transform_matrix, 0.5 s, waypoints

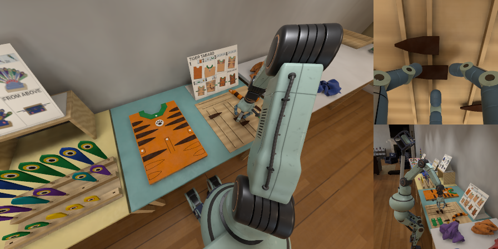R 320 -368 51, 1 0 -100, 51 86 0, 46, tips 0 -31 147, 26 15 146, -27 16 147. Base. Head -28 55. Camera 38 177 692, 50 -27 -82, -47 -88 0
matrix: -0.861 0.509 0.008 0.320 0.509 0.861 -0.001 -0.368 -0.007 0.003 -1.000 0.051; gripper: 0.046; thumb: 0.000 -0.031 0.147; index: 0.026 0.015 0.146; middle: -0.027 0.016 0.147
base: 0.000 0.000 0.000
head: -0.492 0.967

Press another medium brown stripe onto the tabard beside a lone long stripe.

matrix: -0.861 0.508 0.008 0.320 0.508 0.861 -0.002 -0.366 -0.008 0.003 -1.000 0.022; gripper: 0.045; middle: -0.026 0.016 0.147
